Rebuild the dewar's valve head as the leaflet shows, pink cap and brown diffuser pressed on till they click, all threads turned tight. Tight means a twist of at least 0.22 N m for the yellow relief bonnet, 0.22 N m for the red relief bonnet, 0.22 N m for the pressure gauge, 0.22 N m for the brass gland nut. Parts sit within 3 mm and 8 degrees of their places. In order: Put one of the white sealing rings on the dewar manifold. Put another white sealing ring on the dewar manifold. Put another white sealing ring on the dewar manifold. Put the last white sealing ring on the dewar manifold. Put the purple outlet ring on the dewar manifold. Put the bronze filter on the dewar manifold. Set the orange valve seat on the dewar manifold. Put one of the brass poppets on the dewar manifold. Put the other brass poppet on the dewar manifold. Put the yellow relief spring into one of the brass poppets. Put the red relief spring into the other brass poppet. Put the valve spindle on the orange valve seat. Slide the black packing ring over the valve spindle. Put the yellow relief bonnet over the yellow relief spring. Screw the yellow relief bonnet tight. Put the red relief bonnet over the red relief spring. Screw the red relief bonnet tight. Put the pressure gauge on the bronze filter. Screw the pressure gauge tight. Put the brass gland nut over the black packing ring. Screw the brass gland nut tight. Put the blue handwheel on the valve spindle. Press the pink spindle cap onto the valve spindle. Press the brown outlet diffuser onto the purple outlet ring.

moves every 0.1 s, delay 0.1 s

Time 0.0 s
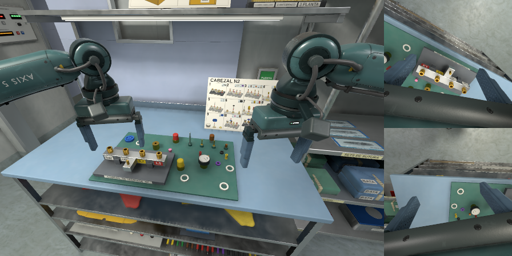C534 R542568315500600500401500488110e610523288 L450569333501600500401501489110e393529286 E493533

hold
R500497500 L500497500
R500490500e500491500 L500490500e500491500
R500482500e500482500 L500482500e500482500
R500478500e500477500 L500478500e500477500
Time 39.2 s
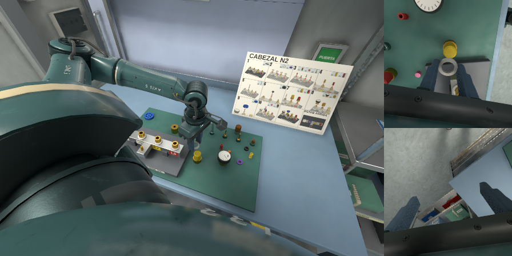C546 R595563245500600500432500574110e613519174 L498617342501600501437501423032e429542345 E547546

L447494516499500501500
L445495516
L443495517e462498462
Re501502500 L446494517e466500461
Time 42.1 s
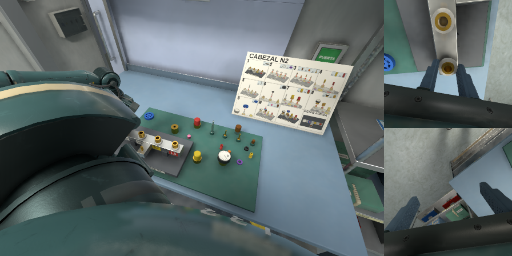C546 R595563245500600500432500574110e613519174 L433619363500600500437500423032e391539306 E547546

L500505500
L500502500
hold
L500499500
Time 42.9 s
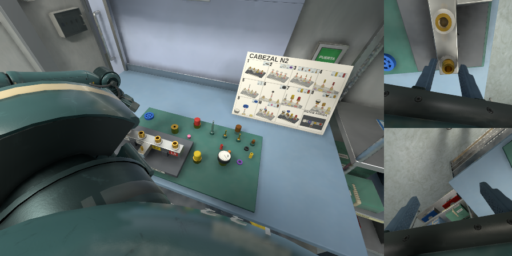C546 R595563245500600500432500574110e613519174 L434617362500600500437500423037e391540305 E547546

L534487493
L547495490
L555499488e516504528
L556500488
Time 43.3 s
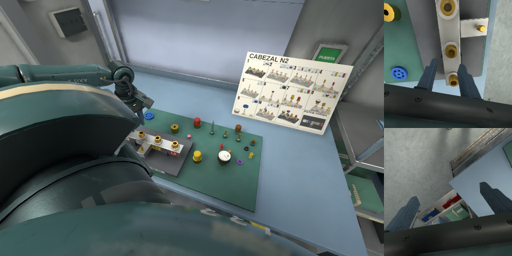C546 R595563245500600500432500574110e613519174 L449612359499600500436500423037e393539310 E547546

L556500488
L556501487500500499500
L557500487
L556500487
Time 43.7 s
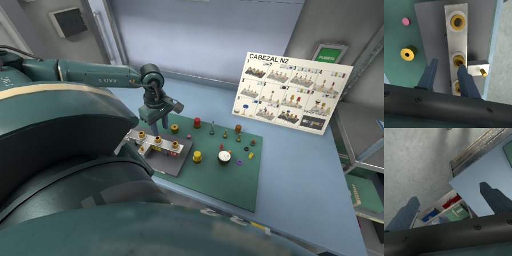C546 R595563245500600500432500574110e613519174 L473612353500600500436500423037e403540325 E547546

L556501487
L556503487
L555506488
L555508488e554502528
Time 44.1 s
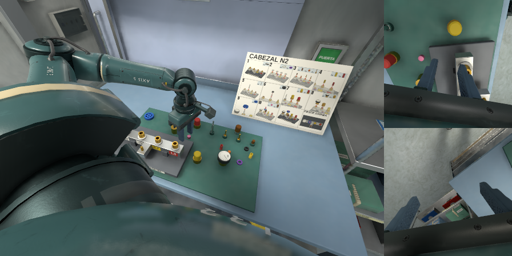C546 R595563245500600500432501574110e613519174 L496613348500600500436500423037e421541340 E547546

L555510487e557500524
L555511487e557502519
Re499497499 L554512488e557507513
L554511488e556509508
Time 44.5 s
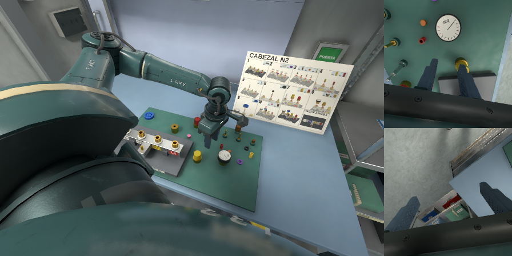C546 R595562245500600500432500574110e613519174 L519616343499600500437499423037e444541351 E547546

L553512487e556509503
L550514488501500499500e553511499
L539518491e540510497
L525522495
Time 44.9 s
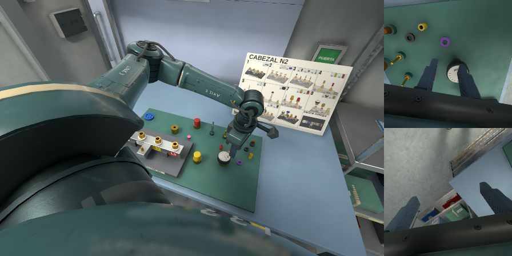C546 R595564245500600500432500574110e613518174 L540623337500600500437500423037e468546352 E547546

L512520498
L504516499
L501509500
hold
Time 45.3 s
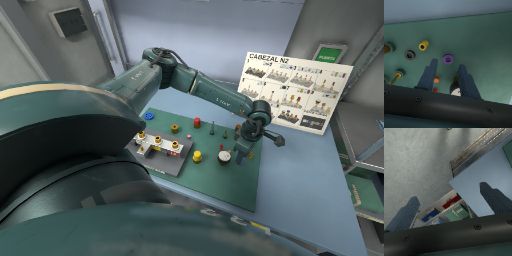C546 R595563245500600500432500574110e613518174 L545630336500600500437500423037e476550351 E547546

hold
hold
L500504500
L500509500
L499514499
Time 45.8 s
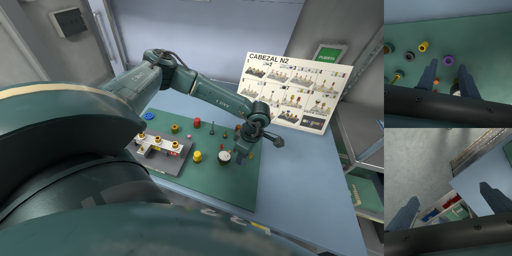C546 R595563245500600500432500574110e613518174 L545632336500600500437500423037e476551351 E547546

L500514499
L500511500
L500507500
L500504500
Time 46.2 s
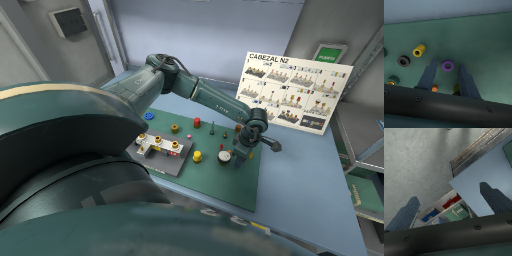C546 R595563245500600500432500574110e613518174 L545637336500600500437500422037e477553350 E547546

hold
hold
L500500500500500500477
hold
